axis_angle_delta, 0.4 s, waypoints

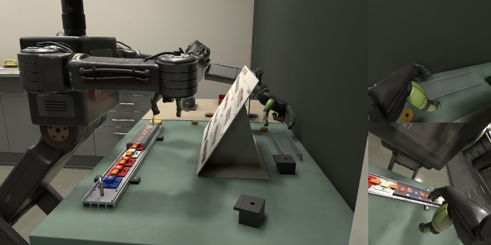R 279 93 124, 1 0 -100, -94 34 -1, 71, tips 15 4 124, 24 90 126, 7 90 125, -10 40 66, -21 39 59. L 674 232 53, -5 -66 -75, -100 0 6, 72, tips 15 -4 124, 23 -90 126, 6 -90 125, -10 -40 66, -22 -39 60. Base. Camera 457 -873 368, -12 95 -28, 99 12 0

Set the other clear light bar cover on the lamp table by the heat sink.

right position: 0.0 0.0 0.0; rotation: 0.10 -0.21 -0.97 0.1; gripper: 7.1; thumb: 0.0 0.0 0.0; index: 0.0 0.0 0.0; middle: 0.0 0.1 0.0; ring: 0.0 0.0 0.0; little: 0.0 0.0 0.0
left position: 0.1 0.0 -2.8; rotation: 0.51 -0.78 0.35 0.1; thumb: 0.0 0.0 0.0; index: 0.0 0.0 0.0; middle: 0.0 0.0 0.0; ring: 0.0 0.0 0.0; little: 0.0 0.0 0.0
base: 0.0 0.0 0.0
